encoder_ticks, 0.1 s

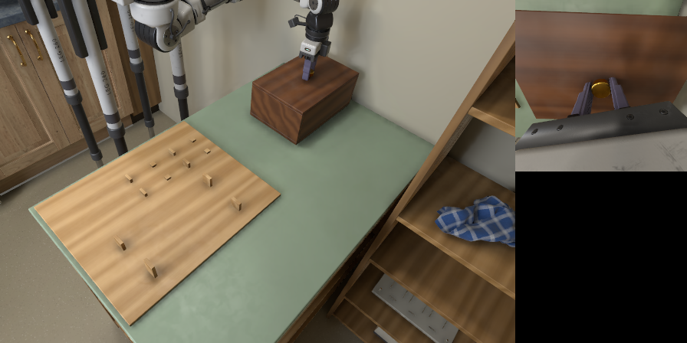R joints -90 97 76 109 78 100 149, 615 263 148, 0 0 -100, -18 98 0, 31. Torso joints 624. Base. Camera 1053 -613 770, -37 54 -76, 78 62 7
1022,3156,2916,3289,2939,3189,3741,31,624,0,0,2048

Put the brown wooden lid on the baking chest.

1022,3156,2916,3289,2939,3189,3741,47,624,0,0,2048
